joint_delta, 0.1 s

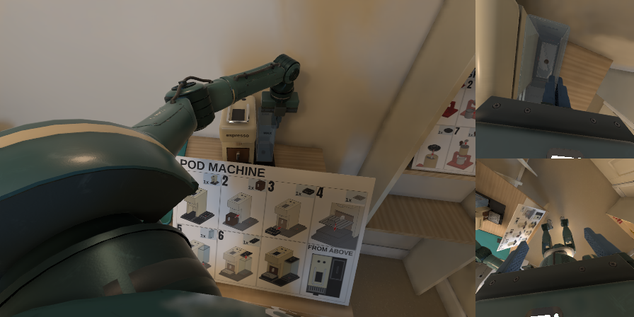R joints 152 3 -123 48 -27 115 -140, 411 -64 631, 0 0 -100, 0 -100 0, 110. L joints 73 46 -65 51 63 -84 50, 600 488 169, 15 17 -97, 75 -66 0, 3. Torso joints 430. Base. Head 50 41. Camera 83 65 586, 48 58 -66, 77 -64 0

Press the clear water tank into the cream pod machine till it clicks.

R499498500497500501499500 L495496500491498508496497
